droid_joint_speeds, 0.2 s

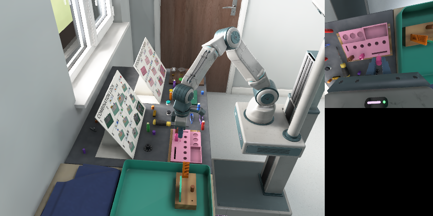R joints 2 36 51 97 -31 62 -117, 491 290 160, 0 1 -100, 8 100 1, 16. Torso joints 470. Base. Camera 492 1189 1005, 7 -79 -61, -100 -9 0

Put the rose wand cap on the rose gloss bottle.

[0.59, 0.10, 0.35, 0.26, -0.32, -0.04, -1.28, 1.00, -0.001, 0.000, 0.000, 0.00]
